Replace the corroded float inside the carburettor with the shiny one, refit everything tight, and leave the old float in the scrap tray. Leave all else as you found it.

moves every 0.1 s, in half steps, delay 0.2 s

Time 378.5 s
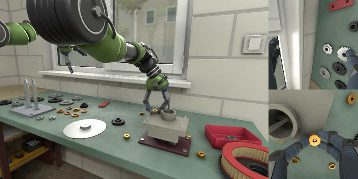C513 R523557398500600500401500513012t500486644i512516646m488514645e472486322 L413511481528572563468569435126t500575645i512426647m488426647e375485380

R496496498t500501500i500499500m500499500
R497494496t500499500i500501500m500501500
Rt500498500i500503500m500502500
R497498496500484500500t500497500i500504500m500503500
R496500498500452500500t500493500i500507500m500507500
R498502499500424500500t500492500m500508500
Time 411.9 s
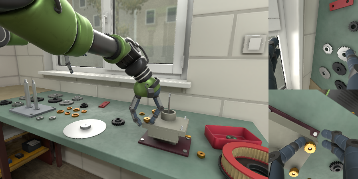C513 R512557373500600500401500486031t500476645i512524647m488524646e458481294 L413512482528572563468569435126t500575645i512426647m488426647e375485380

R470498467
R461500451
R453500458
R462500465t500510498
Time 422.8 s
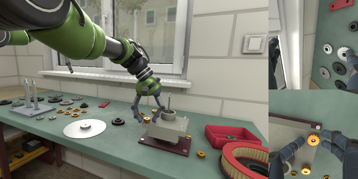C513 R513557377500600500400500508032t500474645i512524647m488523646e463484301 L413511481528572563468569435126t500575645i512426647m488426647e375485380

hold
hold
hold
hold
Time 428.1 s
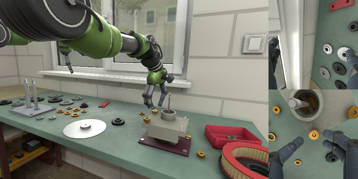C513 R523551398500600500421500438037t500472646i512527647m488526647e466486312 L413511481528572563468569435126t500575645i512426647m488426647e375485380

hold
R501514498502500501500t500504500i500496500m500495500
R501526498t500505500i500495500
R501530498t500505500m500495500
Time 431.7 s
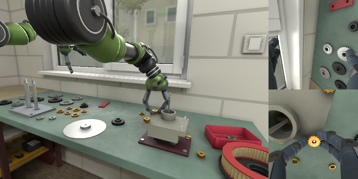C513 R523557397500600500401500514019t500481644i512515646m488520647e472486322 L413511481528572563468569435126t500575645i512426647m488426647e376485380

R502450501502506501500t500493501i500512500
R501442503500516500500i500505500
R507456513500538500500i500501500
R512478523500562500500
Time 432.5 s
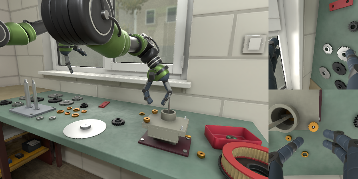C513 R525549402500600501413499548038t500472646i512527646m488526647e477485333 L413511481528572563468569435126t500575645i512426647m488426647e376485380

R521520532508594498500
R520520529514594496500
R520520525519594495500
R520520522523596495500
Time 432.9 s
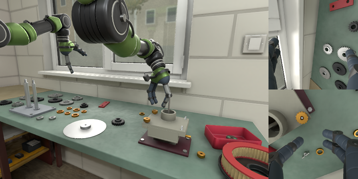C513 R528552408500600502444498583037t500472646i512526647m488526647e482483344 L413511482528572563468569435126t500575645i512426647m488426647e375485380

R522520519522596498500
R522522514519594503500
R525520512511594509500
R527522506504594514500
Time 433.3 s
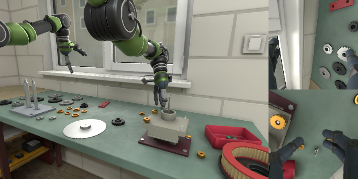C513 R532556413507599512495488599037t500472646i512526647m488526647e486481349 L413511481528572563468569435126t500575645i512426647m488426647e375485380

R528520504496594516500
R528520499489594519500
R529520498487594520500
R529520493488594518500
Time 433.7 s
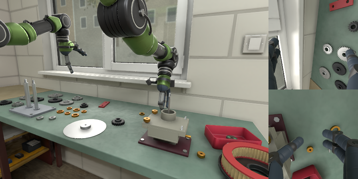C513 R536560414508599512547486587037t500472646i512526647m488526647e493477354 L413511481528572563468569435126t500575645i512426647m488426647e375485380

R527520488491594513500
R527520485492594510500
R526520482497594505500
R527520481499596502500
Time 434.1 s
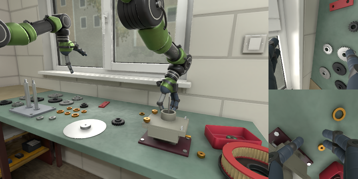C513 R541563414501600502586498550037t500472646i512526647m488526647e505470361 L413511481528572563468569435126t500575645i512426647m488426647e375485380

R527520476500596500500
R530520475500596500500
R528520474500594500500
R529522473500594500500
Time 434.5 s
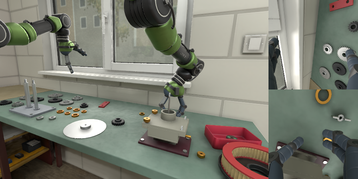C513 R545567411500600500600500498037t500472646i512526647m488526647e508471357 L413511481528572563468569435126t500575645i512426647m488426647e375485380

R528522470500594500500
R528520470500592500500
R522516476503578499500
R517512482503558499500
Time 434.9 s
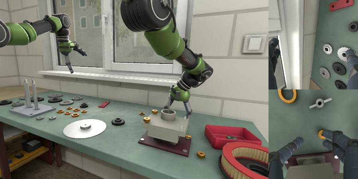C513 R551571407499600500584500446037t500472646i512526647m488526647e506475349 L413511481528572563468569435126t500575645i512426647m488426647e375485380

R511506488501536498500
R504504493
hold
hold
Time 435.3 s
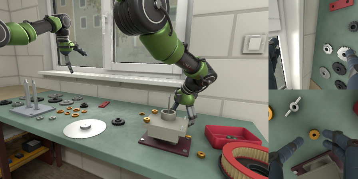C513 R554574403499600500557501418037t500472646i512526647m488526647e502478344 L413511481528572563468569435126t500575645i512426647m488426647e375485380

R498498499
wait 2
R497512501t500504500i500495500m500495500
R496524503t500505500i500494500
R496530503t500505500i500494500m500495500
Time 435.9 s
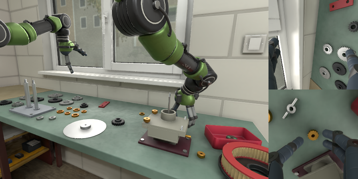C513 R554574403500600500556500417037t500472646i512526647m488526647e502478344 L413511481528572563468569435126t500575645i512426647m488426647e375485380

R497524501t500505500i500494500m500495500
R498514499t500505500i500494500m500495500
Rt500505500i500494500m500495500
Rt500505500i500494500m500495500
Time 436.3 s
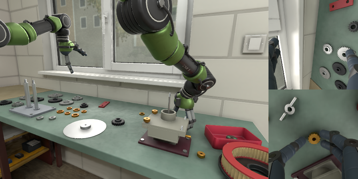C513 R554579404500600500556500417024t500478646i512519647m488520647e505476346 L413511481528572563468569435126t500575645i512426647m488426647e375485380

Rt500505500i500494500m500495500
Rt500500499i500499499m500495500
Rt500503499i500496498m500498499
Rt500508497i500493497m500496498
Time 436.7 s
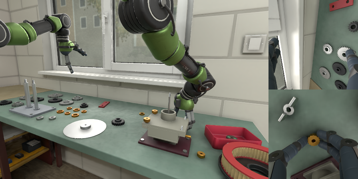C513 R554579404500600500556500417017t500482646i512515648m488516647e506476346 L413511481528572563468569435126t500575645i512426647m488426647e375485380

Rt500513496i500491497m500494497
Ri500490497m500492497
Rt500511496
R498488499
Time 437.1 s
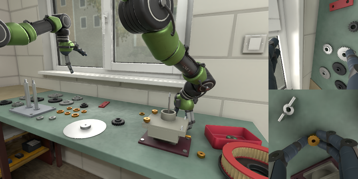C513 R554579404500600500556500417015t500482645i512515647m488515647e506476346 L413511481528572563468569435126t500575645i512426647m488426647e375485380

R498474499i500490496
R498446499
R498420499
R497396496
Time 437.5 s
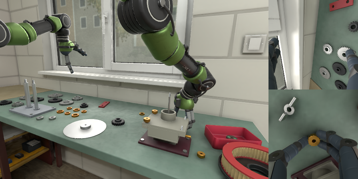C513 R554578404500600500556500417015t500483645i512515647m488515647e505477346 L413511481528572563468569435126t500575645i512426647m488426647e375485380

R496384491
R494388478500506500500
R490404460500514500500
R485432437499522502500
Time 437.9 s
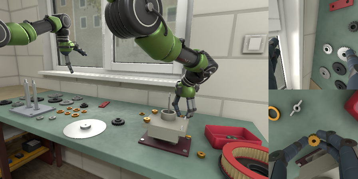C513 R554560404500600501556500417015t500483645i512514647m488515647e496481339 L413511481528572563468569435126t500575645i512426647m488426647e375485380

R481458419499528502500
R481482414499530502500
R484498422500528500500
R487510445500520500500
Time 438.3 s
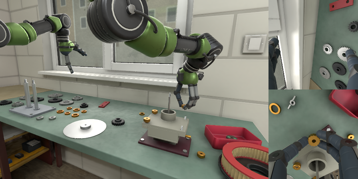C513 R552550395500600500547501412015t500483645i512514647m488515647e489484333 L413511481528572563468569435126t500575645i512426647m488426647e375485380

R491518467
R496516486
R498510495498502499500
hold
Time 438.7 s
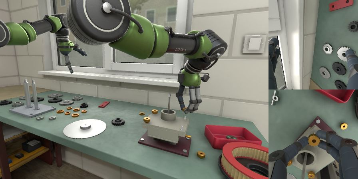C513 R550551385499600501535501406015t500483645i512514647m488515647e481485327 L413511481528572563468569435126t500575645i512426647m488426647e375485380

hold
hold
hold
R499502497
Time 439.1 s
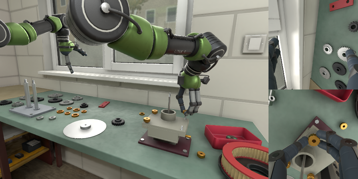C513 R550552384500600500535500406015t500483645i512514647m488515647e481485327 L413511481528572563468569435126t500575645i512426647m488426647e375485380

R499508497
R501514498
R498516499
R498518499
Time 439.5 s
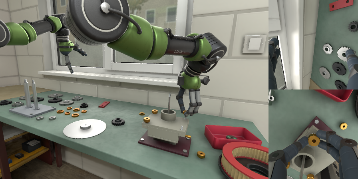C513 R550553384500600500535500406015t500483645i512514647m488515647e481485327 L413511481528572563468569435126t500575645i512426647m488426647e375485380

hold
hold
hold
hold
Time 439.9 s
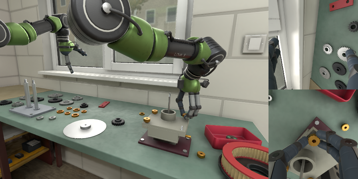C513 R550556384500600500535500406015t500483645i512514647m488515647e482485327 L413511481528572563468569435126t500575645i512426647m488426647e375485380

R499500497t500505498i500496498m500496498
R499502497t500501500i500499500m500499500
Rt500499500i500502500m500502500
Rt500498500i500503500m500503500
R502502488t500496500i500504500m500504500
R508502477t500493500i500509500m500508500
R523502474t500492500
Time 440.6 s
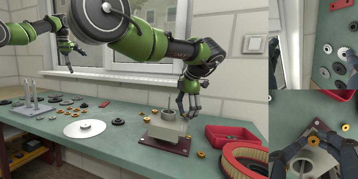C513 R550556384500600500535500406019t500480646i512516647m488517647e482485327 L413511481528572563468569435126t500575645i512426647m488426647e375485380

R539500476t500495499m500505500
R542500470t500499499i500502500
R532500458t500503499
R506500451t500506499
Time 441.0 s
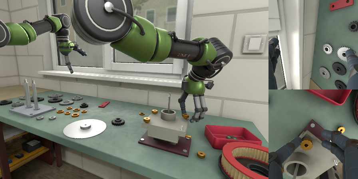C513 R554556381500600500535500406040t500467646i512524647m488524647e483485327 L413511481528572563468569435126t500575645i512426647m488426647e375485380

R480500450t500508499
R456500464t500508499
R441500486t500505499
R447500514
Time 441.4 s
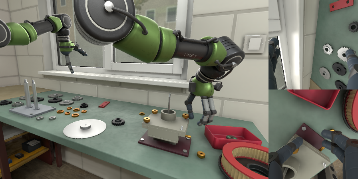C513 R556557373500600500534500406032t500475645i512524647m488524647e482485325 L414511481528572563468569435126t500575645i512426647m488426647e376485380

R462500536
R492500548t500497501
R519500549t500494502
R542500532t500493502
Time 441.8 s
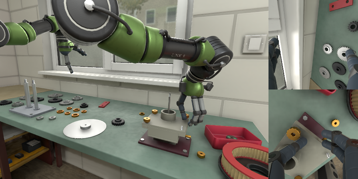C513 R548557375500600500535500406027t500480643i512524647m488524647e478486324 L413511481528572563468569435126t500575645i512426647m488426647e375485380

R561498513t500493502
R557500484
R538500460t500505500
R507498449t500506499
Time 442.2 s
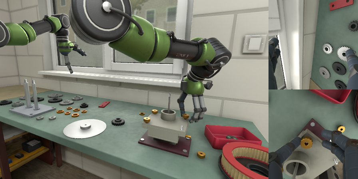C513 R555557381500600500535500406040t500467646i512524647m488524647e485485328 L413512482528572563468569435126t500575645i512426647m488426647e375485380

R478498449t500507499
R457498467t500505499
R444500490
R450500516
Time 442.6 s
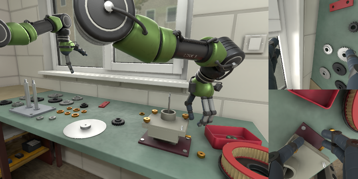C513 R555557373500600500534500406031t500476645i512524647m488524647e482485325 L414511481528572563468569435126t500575645i512426647m488426647e376485380

R465500538
R493500546t500496501
R520500547t500493502
R543498533t500492502
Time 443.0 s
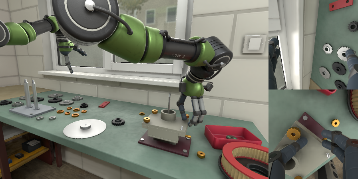C513 R548557376500600500535500406027t500480644i512524647m488524647e478486324 L413511481528572563468569435126t500575645i512426647m488426647e376485380

R561496513t500493501
R556500485
R537502461t500504499
R507500449t500507499
